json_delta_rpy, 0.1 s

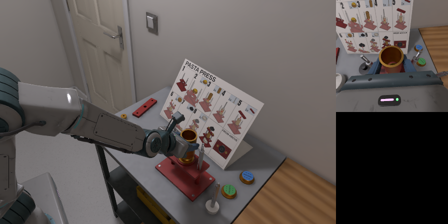R 607 -50 1047, 80 15 -58, 18 -98 0, 56. Camera 240 -465 1641, 43 63 -65, 84 -55 2

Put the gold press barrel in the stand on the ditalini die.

{"arm": {"position": {"x": -0.1, "y": 0.1, "z": -0.7}, "grip": 0.38}}
